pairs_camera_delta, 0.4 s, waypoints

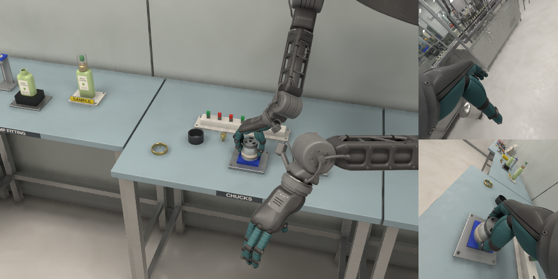R 132 34 1782, -1 80 59, -91 -25 33, 51, tips 16 12 124, 21 78 126, 4 79 125, -12 72 122. L 120 217 1154, 0 79 61, 74 -41 53, 96, tips 15 12 123, 21 -106 124, 4 -106 125, -13 -107 122. Base. Camera 1171, 0 -79 -61

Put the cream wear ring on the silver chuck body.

R: position x=+0 y=+5 z=+4 grip=-14 thumb thumb_x=+0 thumb_y=+1 thumb_z=+0 index index_x=+0 index_y=+0 index_z=+1 middle middle_x=+0 middle_y=-1 middle_z=+0 | L: position x=+0 y=+0 z=+0 | base forward=+0 left=+0 turn_left=+0.0
